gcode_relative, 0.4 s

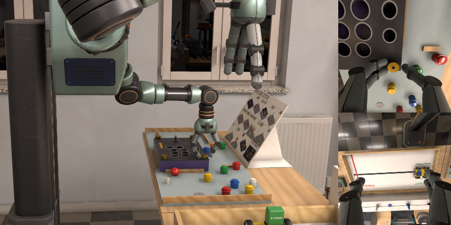R 330 -399 534, 0 0 -100, 0 100 0, 126, tips 0 -75 146, 12 74 147, -12 74 147. L 453 494 80, 0 0 -100, 100 -2 0, 30, tips 0 24 145, 12 -23 146, -12 -23 146. Base. Camera 101 -1175 649, 12 97 -23, 99 -12 2

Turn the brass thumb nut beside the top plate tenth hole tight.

T2 G91 G1 X-0.4 Y-0.4 Z0.1 A0.0 B0.1 C-1.9 S20.7
T2 M100 (thumb) 0.0 -4.7 -0.3
T2 M100 (index) 0.0 3.9 0.0
T2 M100 (middle) 0.0 4.1 0.1
